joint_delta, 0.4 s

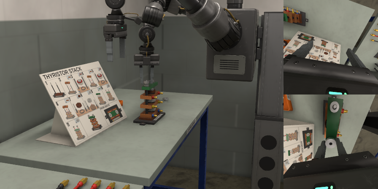R joints 113 -8 -107 103 -65 18 93, 415 47 190, 0 0 -100, -95 -31 0, 32. L joints 143 39 -130 118 -70 33 161, 449 312 328, 0 0 -100, 0 100 0, 110. Torso joints 751. Base. Camera -77 1575 487, 31 -92 -22, -95 -32 0

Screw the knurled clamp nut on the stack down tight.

R468507539494446481999494 L499499500500500500501500 B500500500
